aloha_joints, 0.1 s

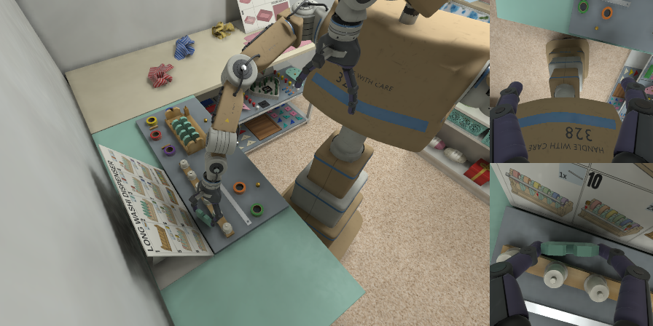R joints 81 9 -125 46 -40 2 -134, 583 -228 858, 37 1 -93, 3 -100 0, 66, tips 0 -44 146, 0 39 146. L joints 162 -19 -123 78 -21 75 -52, 279 -54 1279, 0 0 -100, 0 -100 0, 126, tips 0 75 146, 0 -74 147. Torso joints 590. Base. Camera 789 136 1675, -46 -40 -80, -66 75 0
[2.832, -0.336, -2.145, 1.362, -0.374, 1.314, -0.904, 1.00, 0.000, 0.075, 0.146, 0.000, -0.074, 0.147, 1.417, 0.159, -2.186, 0.802, -0.702, 0.032, -2.343, 0.53, 0.000, -0.044, 0.146, 0.000, 0.039, 0.146, 0.590, 0.000, 0.000, 0.000]

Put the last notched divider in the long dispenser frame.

[2.832, -0.336, -2.145, 1.362, -0.374, 1.314, -0.904, 1.00, 0.000, 0.075, 0.146, 0.000, -0.074, 0.147, 1.420, 0.160, -2.185, 0.807, -0.705, 0.030, -2.341, 0.41, 0.000, -0.026, 0.144, 0.000, 0.014, 0.141, 0.590, 0.000, 0.000, 0.000]
